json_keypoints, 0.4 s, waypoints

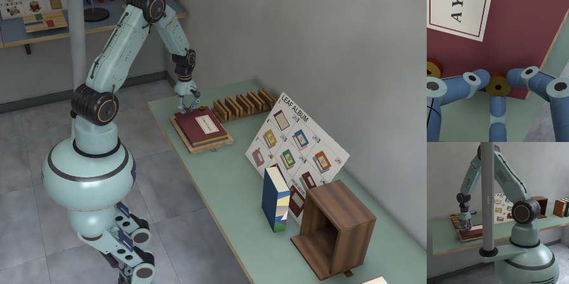R 337 297 78, 0 0 -100, -99 10 0, 20, tips 0 -18 146, 16 9 146, -16 9 145. Base. Camera 73 -1390 1198, 18 77 -61, 97 -22 0
{"arm": {"points": [336.4, 297.0, 197.6, 356.6, 294.8, 77.6, 316.7, 298.9, 77.5], "thumb": [0.0, -17.8, 145.7], "index": [16.0, 9.2, 145.9], "middle": [-15.5, 8.9, 145.5]}, "base": [0.0, 0.0, 0.000]}

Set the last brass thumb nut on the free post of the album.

{"arm": {"points": [324.3, 303.9, 193.9, 337.1, 303.3, 73.9, 311.5, 304.4, 73.9], "thumb": [0.0, -5.3, 140.0], "index": [-0.4, -0.5, 136.5], "middle": [0.3, 0.7, 137.3]}, "base": [-0.1, 0.2, 0.000]}
